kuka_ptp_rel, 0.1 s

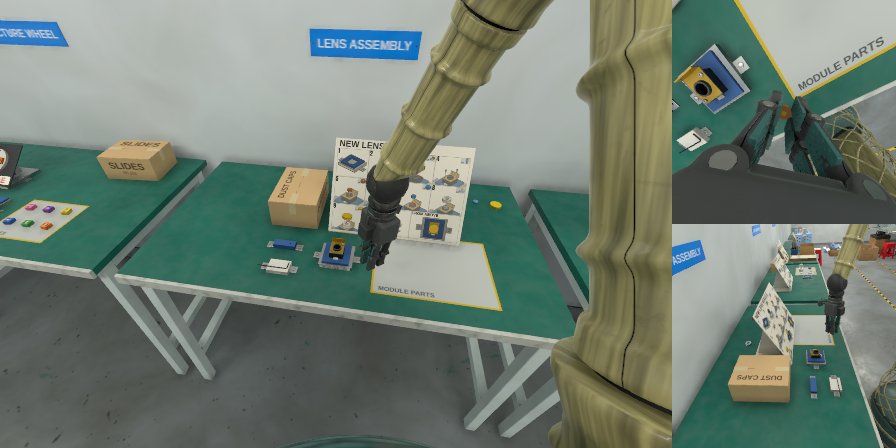R joints 146 10 2 124 -17 -22 85, 609 -239 106, 2 5 -100, -95 -30 -3, 14. Torso joints 609. Base. Camera 132 -21 667, 73 -19 -65, -25 -97 0

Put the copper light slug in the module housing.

PTP_REL {A1 -1.33, A2 -0.68, A3 0.72, A4 -2.82, A5 4.11, A6 -0.77, A7 4.79}
GRIP(0.0)
